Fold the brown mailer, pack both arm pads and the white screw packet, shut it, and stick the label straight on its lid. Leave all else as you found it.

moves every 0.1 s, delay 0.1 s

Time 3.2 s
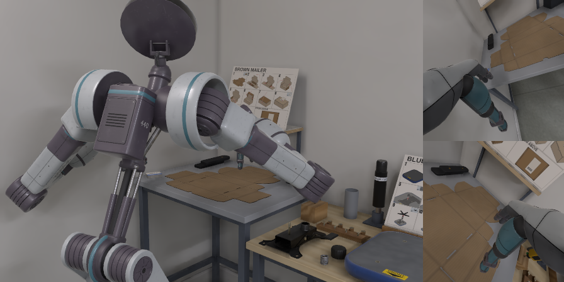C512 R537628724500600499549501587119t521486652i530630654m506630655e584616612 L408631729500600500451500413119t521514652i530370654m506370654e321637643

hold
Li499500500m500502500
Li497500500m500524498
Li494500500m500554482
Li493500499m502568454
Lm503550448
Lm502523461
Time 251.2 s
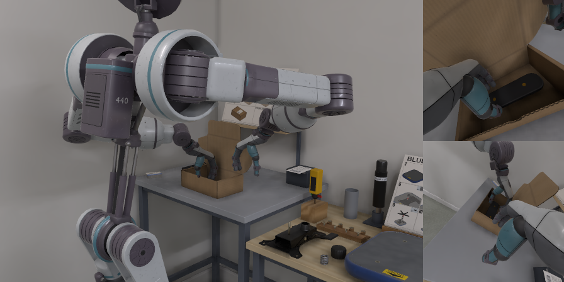C512 R534628696500600500433500574090t521503654i530613655m506613654e588538579 L489648743506600497429502430059t521483653i530404655m506403654e357581693

L481466511499486500500t500503500i500496500m500496500
L466479524499472500500t501505500i500493500m500494500
L459488531499465500500m500495500e486491497
L458490535500464500500
L460492537500465501500t500501500
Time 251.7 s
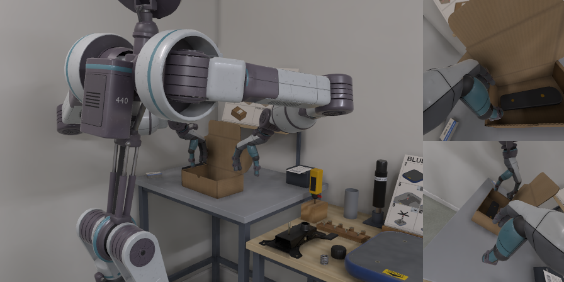C512 R534628696500600500433500574090t521503654i530613655m506613654e588538579 L478632750508600498455502411072t521488653i530396655m506395654e350574694

L463495539500465501500
L468497543500466501500
L473500547500468501500
L480504550500471502500
L489508552500474502500e542517511
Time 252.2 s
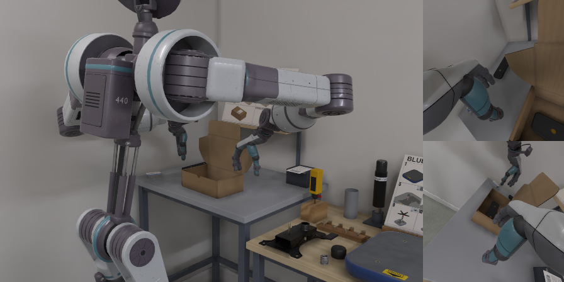C512 R534628696500600500433500574090t521503654i530613655m506613654e588538579 L459628772509600502515501401074t521490653i530395655m506395654e354577694

L499512552500478502500e551516513
L507514552500481502500e558514514
L515516550499483502500e566511514
L521516549500483502500e572505515
L523513545500482501500e575497514
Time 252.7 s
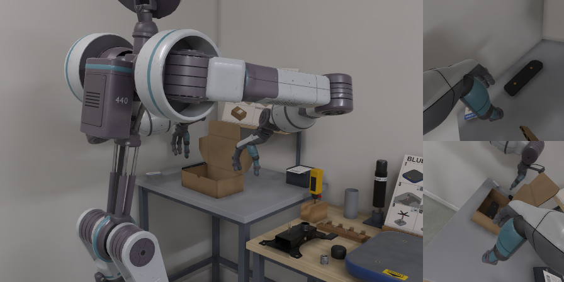C512 R534628696500600500433500574090t521503654i530613655m506613654e588538579 L459634799507600502552498415074t521490653i530395655m506395654e380584700

L523510541500481501500
L518505529501485501500
L509503512
L501502502
hold
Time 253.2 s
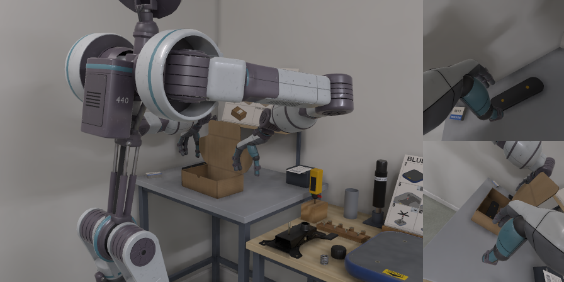C512 R535628696500600499433500574090t521503654i530613655m506613654e588538579 L468638817505600501572497431074t521490653i530395655m506395654e412580706

hold
L501511503499499501500t500503500i500497500m500497500
L502527509497498502500
L504537513497498502500
L505539513498499502500
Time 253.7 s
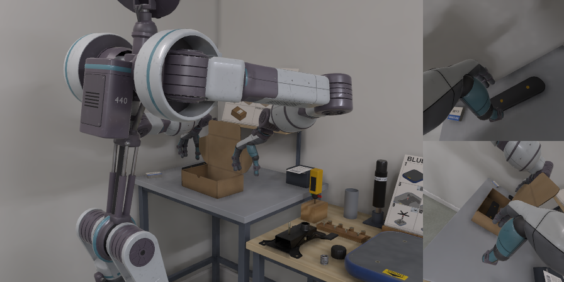C512 R534628696500600500433500574090t521503654i530613655m506613654e588538579 L468643818504600500573497432078t521491653i530393655m506393654e417580706

L504531509
L502520503
L500509500
L499503500
hold
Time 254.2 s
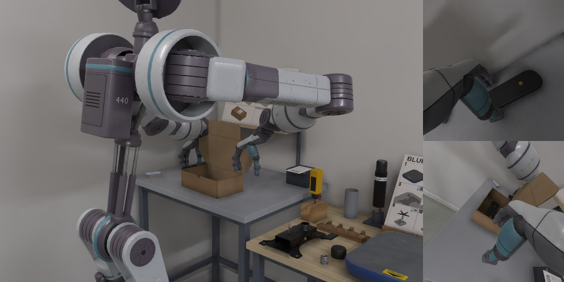C512 R534628696500600500433500574090t521503654i530613655m506613654e588538579 L469656822502600498574497433080t521492653i530392655m506392654e432575706

hold
hold
hold
hold
L500501500t500496500i500504500m500503500
Lt500495500i500505500m500505500
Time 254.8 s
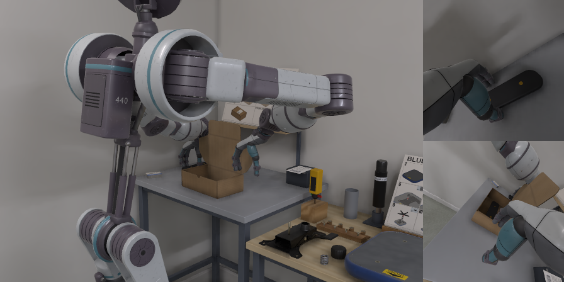C512 R534628696500600500433500574090t521503654i530613655m506613654e588538579 L469657822502600499574498433079t521492653i530392655m506393654e432576705

Lt500495500i500505500
L500501500t500495500i500505500m500505500
Lt500501500i500505500m500505500
Li500505500m500505500
L500501500499500500500i500505500m500505500
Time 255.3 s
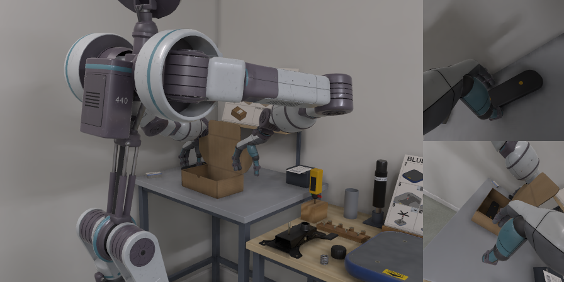C512 R534628696500600500433500574090t521503654i530613655m506613654e588538579 L469657822502600499574498433068t521487653i530397654m506399654e432576705

Li500505500m500505500
Li500505500m500505500
Li500505500m500504500
Li500505500m500504500
Li500505500m500504500
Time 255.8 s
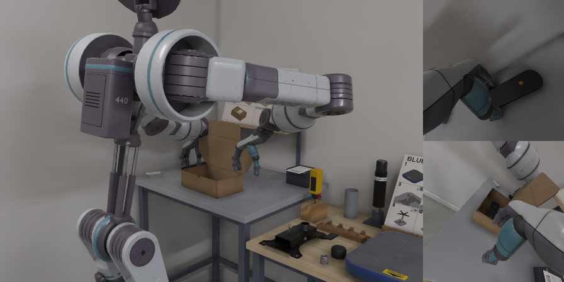C512 R534628696500600500433500574090t521503654i530613655m506613654e588538579 L469656822502600499574498433064t521489653i529402654m506406654e432575706

Li500505500m500504500
Li500505500m500504500
Li500505500m500504500
Li500505500m500504500
Li500505500m500499500
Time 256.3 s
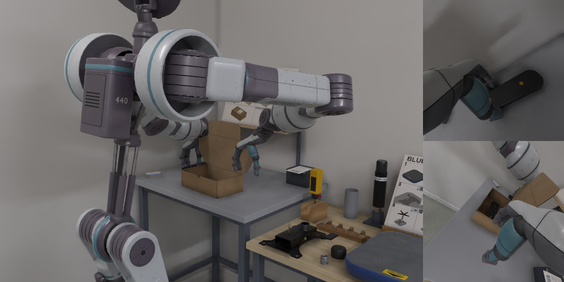C512 R534628696500600500433500574090t521503654i530613655m506613654e588538579 L469656822502600499574498433059t521489653i529408655m506412654e432575706

Li500505500
Li500505500
Li500505500
Lt500496500i500501500
Lt501484499i500507498m500504499
Lt501472497i500514496m500508498
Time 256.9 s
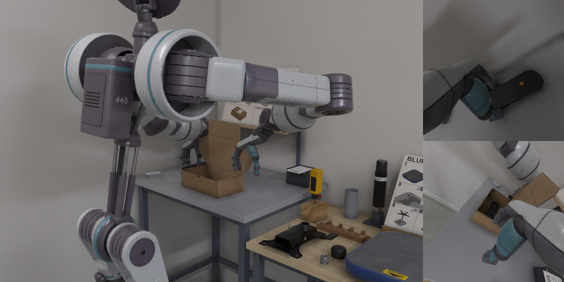C512 R534628696500600500433500574090t521503654i530613655m506613654e588538579 L469656822502600499574498433057t521490653i529414655m506411654e432575706

Lt502465495i500521494m500510497
Lm500510497
Lt503466494i500524493m500512497
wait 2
L501493500
L500482499
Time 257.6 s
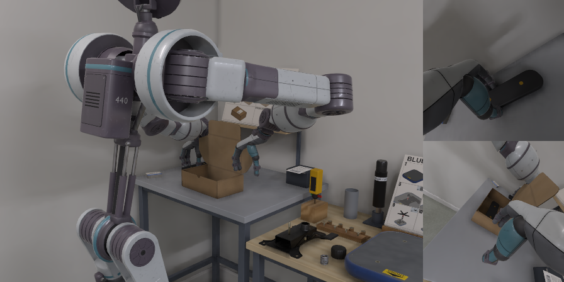C512 R534628696500600500433500574090t521503654i530613655m506613654e588538579 L469656822502600498574498433052t521485653i530414654m505413654e432575706

L496467497
L492460493
L492472494
L496489497
hold
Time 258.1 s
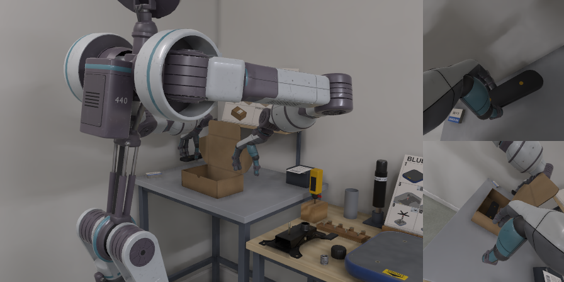C512 R534627696500600500433500574090t521503654i530613655m506613654e588538579 L466642820502600499574498433052t521486653i530414654m505413654e420578707

hold
L501499501
hold
hold
hold
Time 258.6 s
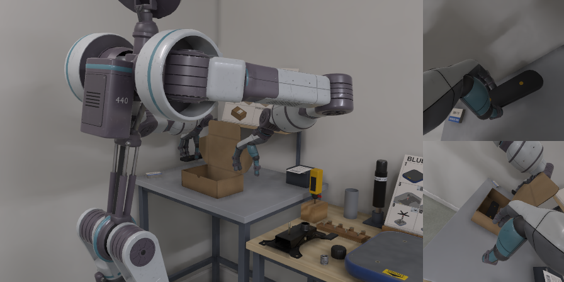C512 R534628696500600500433500574090t521503654i530613655m506613654e588538579 L467642820502600498574497433052t521486653i530414654m505413654e421578707

L500500500
hold
L500499500
hold
L496499493500504499500e480505500
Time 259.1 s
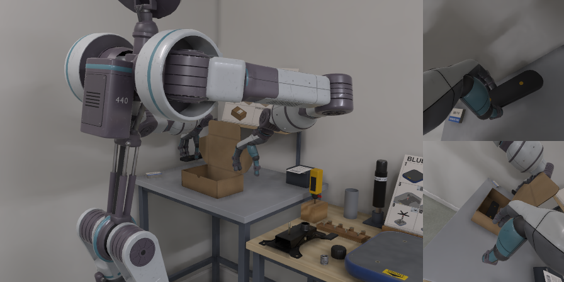C512 R534628696500600500433500574090t521503654i530613655m506613654e588538579 L467642820502600498574497433052t521486653i530414654m505413654e420578707

L489499481499513499500
L482498472499520499500
L477495466499525499500
L472491461499529499500
L468488456499532500500e405490485
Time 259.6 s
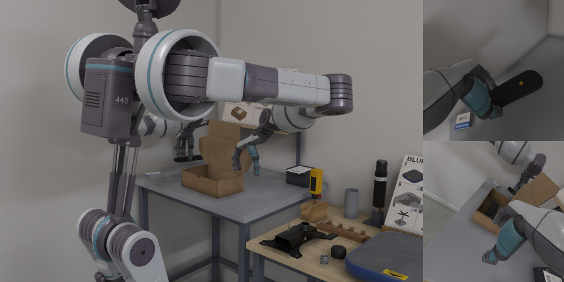C512 R534628697500600500433500574090t521503654i530613655m506613654e588538579 L460641808501600497550497413052t521486653i530414654m505413654e395584703

L468485454500534500500e406475485
L473483453501535500500e413464485
L482481450501535499500e424455486
L495485447500535500500e440453489
L511487448500533499500
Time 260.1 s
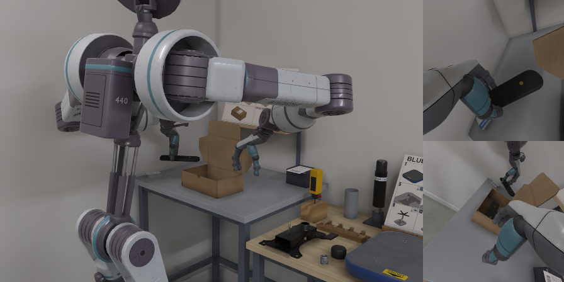C512 R534628696500600500433500574090t521503654i530613655m506613654e588538579 L447633783498600501491501400052t521486653i530414654m505413654e350571695

L525492451500529499500
L535497456499525499500
L541500461499521499500
L544502465499518498500
L546504467498516498500
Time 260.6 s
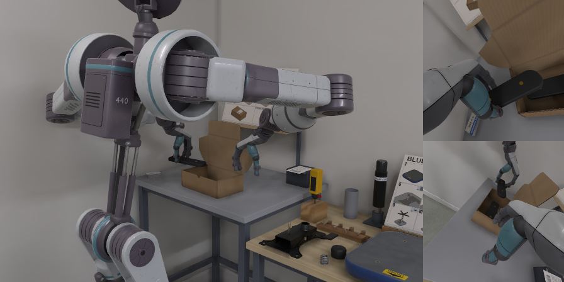C512 R534628696500600500433500574090t521503654i530613655m506613654e588538579 L463631760499600504447502415052t521486653i530414654m505413654e341563694

L548505469498514499500
L549505471499513499500
L549507472499512499500e531524504
L540512478499510499500
L521522488
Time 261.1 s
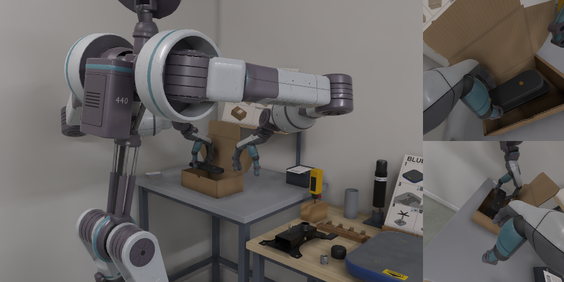C512 R534628696500600500433500574090t521503654i530613655m506613654e588538579 L488634744501600502428502431052t521486653i530414654m505413654e355576695

L504531496
L498534500
L499530500
L499523500
L500513500
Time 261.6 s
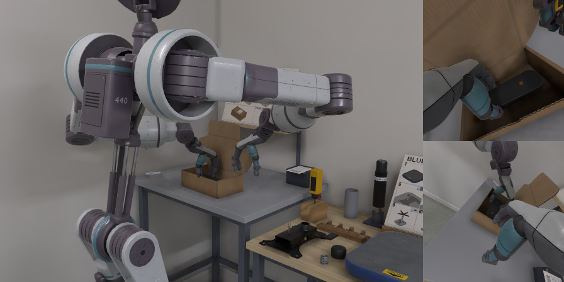C512 R534628696500600500433500574090t521503654i530613655m506613654e588538579 L491649742501600501426501433052t521486653i530414654m505413654e360584693

L500506500
hold
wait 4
L501500500
hold
hold
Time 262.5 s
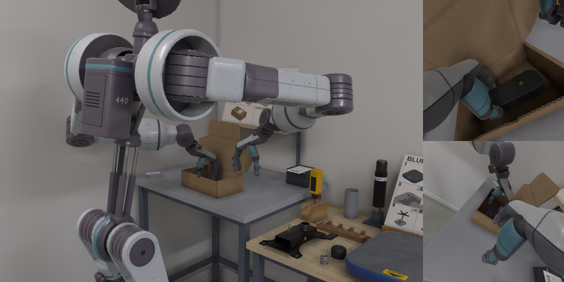C512 R534628696500600500433500574090t521503654i530613655m506613654e588538579 L491652742501600501426502433052t521486653i530414654m505413654e360586692

hold
Le500504497
Le501515490
Le504524483
Le506528480
Le507528478
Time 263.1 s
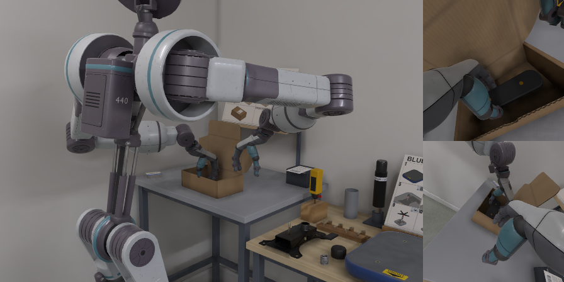C512 R534628696500600500433500574090t521503654i530613655m506613654e588538579 L491652742501600501426502433052t521486653i530414654m505413654e361591688

Le509529477
Le511529476
Le513529475
L500500499e514527477
L500501499e509517485
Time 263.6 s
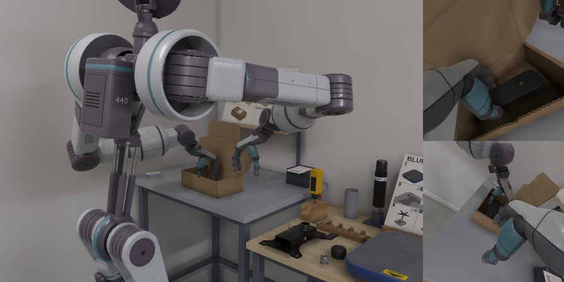C512 R534628696500600500433500574090t521503654i530613655m506613654e588538579 L491652742502600501426502433052t521486653i530414654m505413654e367606676

Le504506494
hold
hold
hold
R497490500500511502500m500499500 Lt501470495i499520495m501510497
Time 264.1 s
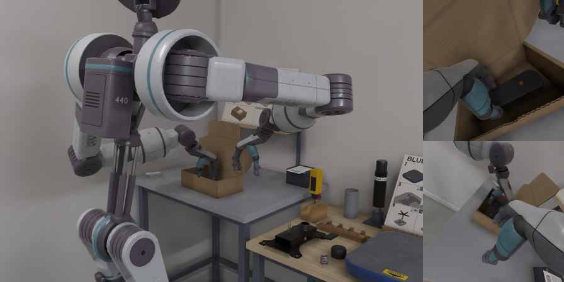C512 R534628696500600500433500574090t521503654i530613655m506613654e588538579 L491652742501600501426502433052t521486653i530414654m505413654e369610672

R494480500500521503500t500503500i500497500m500495500 Lt500488499i500508498m501504499
R493473502501526503500t500506500i500493500m500492500e507474492 Lt500501500i501500500m499500500
R493473503501526504500t500510500i500490500m500490500e506493488 L499501500i500499500m499499500
R494472505501526504500t500510500i500489500m500489500e505512486 Li500499500
R497467509501529504500t500510500i500489500m500489500e503521488 Lt501500500i500499500m500499500
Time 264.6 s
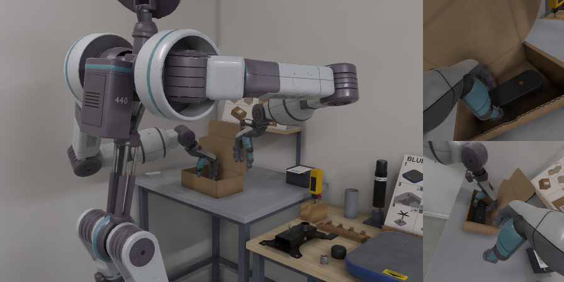C512 R531617697494600501466497594075t522510654i530605655m506604654e590530576 L491652742501600501426501433056t521488653i530412655m505412654e369611672

R498465512501533505500t500509500i500489500m500488500e500517496 Lt500501500i500498500m500498500
R501464516501535505500t500509500i500489500m500489500e497507505 L500489500t500504500i500493500m501492500
R503465519502536504500t500509500i500489500m500489500e494500514 L500472501t500502500i500489500m501490500
R507473521501536504500t500509500i500489500m500489500e491501519 L500461501t500499500i500491500
R512483522501536505500t500510500i500494500m500495500e488504523 L500459500t500497500m500495500
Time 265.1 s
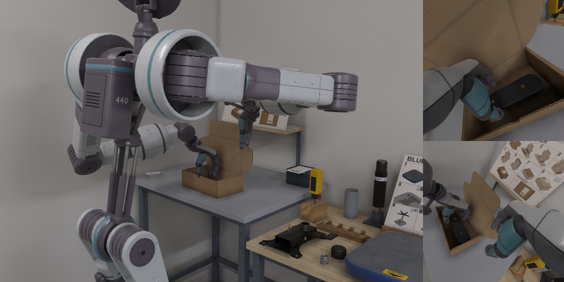C512 R531599705488599508527495596044t522523654i530588655m506587655e590535575 L491645742501600501426502433067t521491653i530403655m506403655e369609674

R518494523501536505500t500506500m500499500e486508525 L489467507501499501500t500501500i500495500m500493500
R524507523500536504500t500508498i500493498m500497499e484512526 L471483517502496501500t500505500i500493500m500489500
R519511517500527503500t500501500i500497500m500498500e487512521 L458495523502495502500t500509500i500490500m500488500
R508505509t500503500 L455496525503495502500t500510500i500489500m500490500
R501501502500503499500t500506499i500498500m500499500 L455496525503498503500m500495500
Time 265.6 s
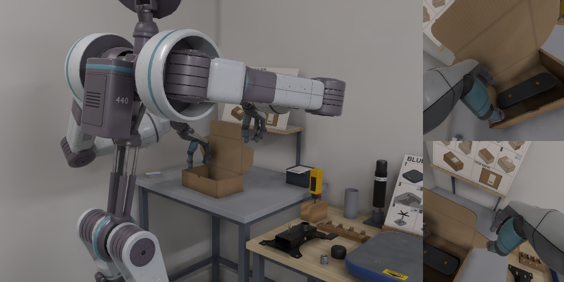C512 R540598716486598517574499567028t522533653i530580654m506581654e584540586 L478633749499600504430503429083t521495653i530393655m506390655e361603677

Rt501518496i500490497m500495498 L455499524503500504500t500503500
Rt500501500i500499500m500499500 L456501525503503504500t500499500
Ri500504501m500501501 L456504525502506504500
Rt499491502m500503501 L455505525502508504500t500498500
L455506524502510504500
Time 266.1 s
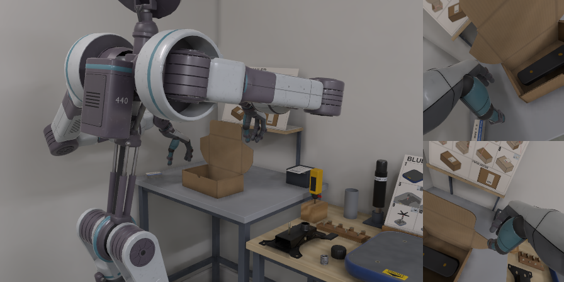C512 R540598716487598517574499567022t522537653i530579654m506580654e583540587 L455634762493599510426501433091t521499653i530387655m506387655e345591677

L455507523503511504500
L454507523503512504500t500499500e476474499
L454507523504511503500e478476497
L455507523504510502500e480477497
L466505517503507502500e486484497
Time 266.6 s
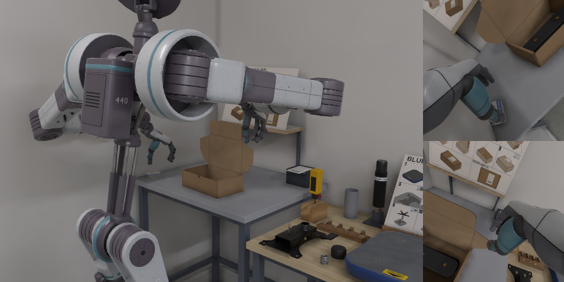C512 R540598716487598517574499567026t521535653i530581655m506581654e583540587 L431637775490598518414500449090t522498653i530387655m506387655e331577677

L484504507501503501500
L497501501
hold
hold
hold
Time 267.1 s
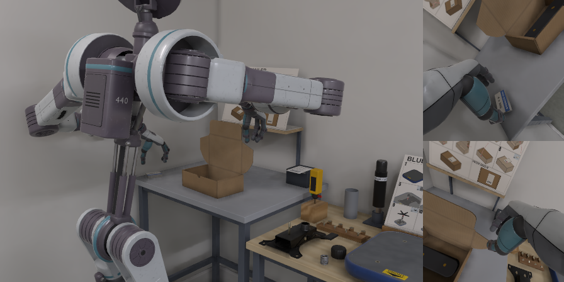C512 R540598716487598517574499567026t521535653i530581655m506581654e583540587 L424638778490597520412500453090t522497653i530387655m506387655e328573676

hold
R499500500
R499500500
hold
hold
L500515507502498500500t500501500i500499500m500499500
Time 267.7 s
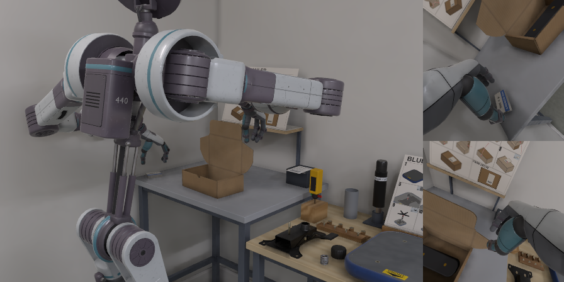C512 R540598716487598517574499567026t521535653i530581655m506581654e583540587 L424638778489597520412500453090t522497653i530387655m506387655e328573676

L499531513503497500500
L499540514503497500500
L499537512503497500500
L499528507
L499517502
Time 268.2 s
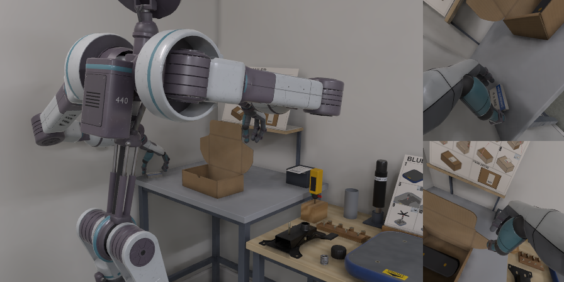C512 R540598716487598516574499567026t521535653i530581655m506581654e583540588 L424654784488597523414502449092t521498653i530386655m506386655e333581676

L500506500
hold
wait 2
Lt500497500i500502500m500503500
Lt500496500i500504500m500505500
Lt500496500
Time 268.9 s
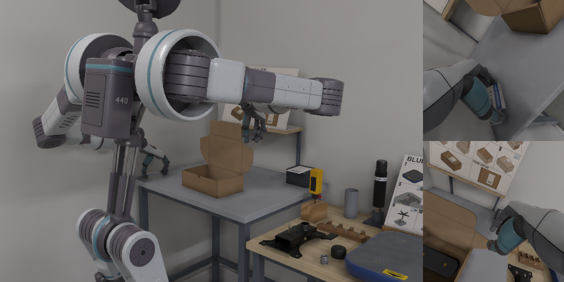C512 R540598716487598516574499567026t521535653i530581655m506581654e583540587 L423656784488597523414502449091t521498653i530386655m506386655e335584675

Lt500496500i500504500m500505500
Lt500496500i500504500m500505500
Lt500496500i500504500m500505500
Lt500496500i500504500m500505500
Lt500501500i500504500m500501500
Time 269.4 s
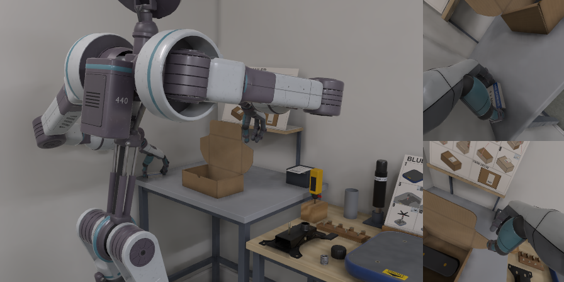C512 R540598716487598517574499567026t521535653i530581655m506581654e583540587 L423656784488597524414502449078t522492653i530393655m506394655e335584675

Li500504500
Li500504500
Li500504500
Li500505500
Li500505500
Li500505500
Lt500489500i500505499m500504499
Lt501477499i500511499m500507499
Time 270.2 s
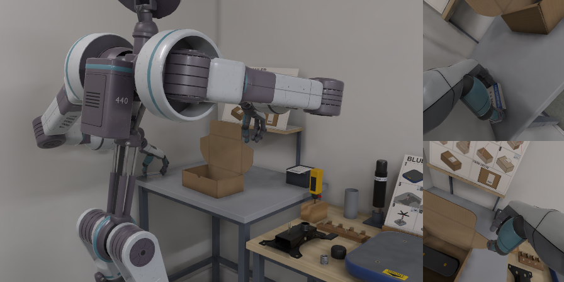C512 R540598716487598517574499567026t521535653i530581655m506581654e583540587 L424656784489596524414502449075t522494653i530401655m506395655e335584675

Lt501468497i500517497m500510498
hold
Lt501470496i500520497m500512498
hold
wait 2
L502484498
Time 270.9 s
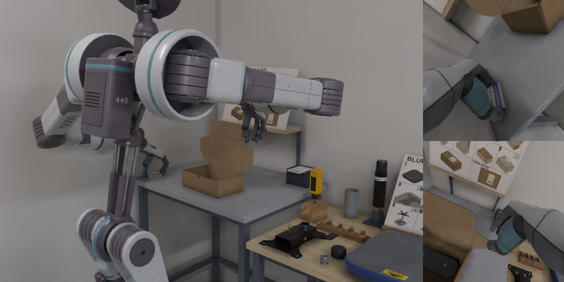C512 R540598716487598517574499567026t521535653i530581655m506581654e583540587 L423656784488597524414502449069t521489653i530401654m506397654e335584675

L506468495
L512460493
L515466490
L511479493
hold
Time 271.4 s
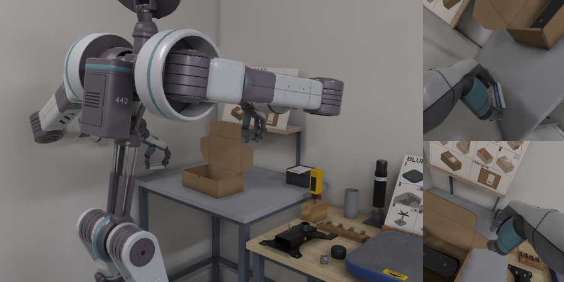C512 R540598716487598517574499567026t521535653i530581655m506581654e583540587 L428643781488596524414502449069t522489653i530401655m506397654e332578676

hold
hold
L518493489500509499500
L536486476500518499500
L545482470500521500500
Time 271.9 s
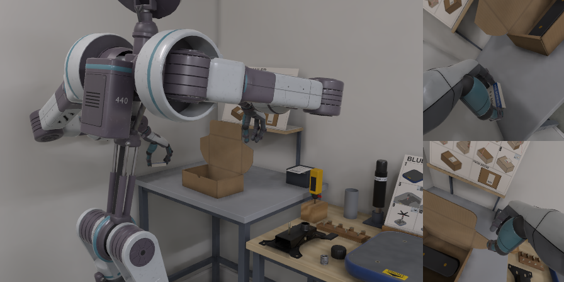C512 R540598716487598516574499567026t521535653i530581655m506581654e583540588 L431640779490597524412502453069t522489653i530401655m506397654e332577677

L545484470499519500500e511498511
L545486470499518499500e514504510
L544488469500517499500e516506510
L544491468500518500500e518508510
L545492468500519500500
